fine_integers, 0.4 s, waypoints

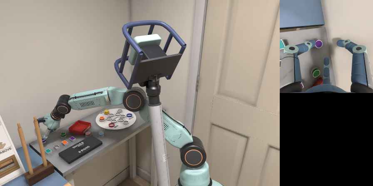R 515 585 66, 48 43 -77, 86 -39 32, 66, tips 0 -41 146, 35 20 147, -35 21 147. Base. Camera -656 670 787, 78 -46 -42, -51 -86 0
51521,58545,6638,-23392,-16948,-10457,6580,0,-4102,14636,3503,2029,14657,-3547,2095,14686,0,0,0

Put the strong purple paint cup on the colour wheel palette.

51402,59796,5247,-23024,-17171,-10568,6549,0,-4200,14724,3522,2010,14666,-3634,2129,14677,-25,-16,2
